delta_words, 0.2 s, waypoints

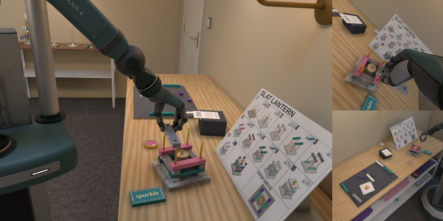R 24 348 694, -1 100 5, 97 -1 22, 17, tips 16 31 125, 22 63 125, 5 63 125. Base. Camera 545, 2 39 92, 100 -5 0

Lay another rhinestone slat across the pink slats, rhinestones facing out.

R right 0 close 15t502519494i499488496m499494498 B520501552
